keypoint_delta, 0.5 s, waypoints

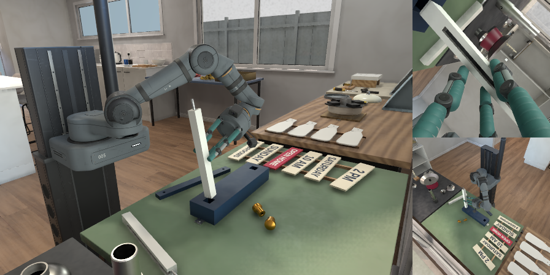R -13 301 730, -56 34 -75, 78 -10 -62, 38. Base. Camera 489, -1 32 95, 100 2 0

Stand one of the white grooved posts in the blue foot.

R509506502523482474466492521 B500500500
